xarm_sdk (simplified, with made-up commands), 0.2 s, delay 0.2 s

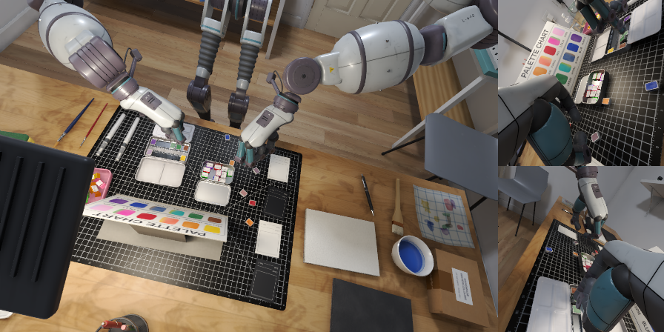R 583 -15 46, 5 20 -98, 24 95 21, 0, tips 30 55 100, 26 59 154, 8 54 93. L 591 230 59, 24 24 -94, -77 64 -3, 10, tips 24 -37 133, 26 -80 135, 8 -55 92. Base. Camera 948 177 654, -49 5 -87, -21 96 17
right.set_servo_cartesian([582.8, -14.9, 46.2, 168.0, -0.1, 165.6])
right.set_gripper_position(0)
right.move_thumb(30.0, 54.6, 99.9)
right.move_index(25.9, 59.4, 153.5)
right.move_middle(8.2, 54.4, 93.3)
left.set_servo_cartesian([590.7, 230.1, 59.4, -178.0, 19.7, -128.9])
left.set_gripper_position(68)
left.move_thumb(23.7, -37.2, 133.2)
left.move_index(26.0, -79.7, 135.1)
left.move_middle(8.4, -54.6, 92.5)
base.move(0.0, 0.0, 0.0)

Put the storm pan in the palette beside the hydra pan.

right.set_servo_cartesian([584.5, -15.5, 36.6, 168.0, -0.1, 165.1])
right.move_thumb(29.2, 55.2, 99.9)
right.move_index(25.8, 59.5, 154.4)
right.move_middle(8.0, 54.0, 93.9)
left.set_servo_cartesian([593.9, 234.4, 19.7, -178.1, 19.7, -127.1])
left.move_thumb(23.8, -37.3, 133.1)
left.move_index(25.8, -79.6, 135.0)
left.move_middle(8.4, -54.6, 92.3)
base.move(0.0, -0.1, 0.0)
